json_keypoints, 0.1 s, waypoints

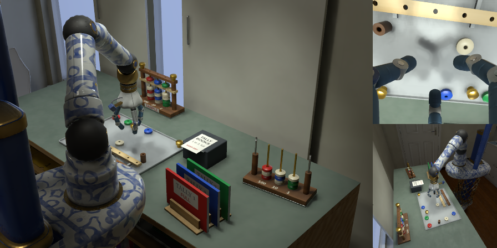R 465 323 101, 0 0 -100, 38 93 0, 55, tips 0 -35 146, 31 18 147, -31 18 146. Base. Camera -578 -989 1029, 62 61 -49, 70 -72 -1
{"arm": {"points": [465.4, 322.8, 221.1, 451.4, 288.2, 101.1, 479.5, 357.2, 101.0], "thumb": [0.0, -35.1, 146.2], "index": [30.6, 17.5, 146.7], "middle": [-30.5, 17.9, 146.5]}, "base": [0.0, 0.0, 0.000]}

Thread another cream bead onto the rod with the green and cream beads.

{"arm": {"points": [449.7, 369.6, 196.8, 436.6, 336.0, 76.4, 465.0, 404.7, 77.1], "thumb": [0.0, -35.2, 146.2], "index": [30.9, 17.1, 146.6], "middle": [-30.2, 17.2, 146.4]}, "base": [0.0, 0.2, 0.000]}
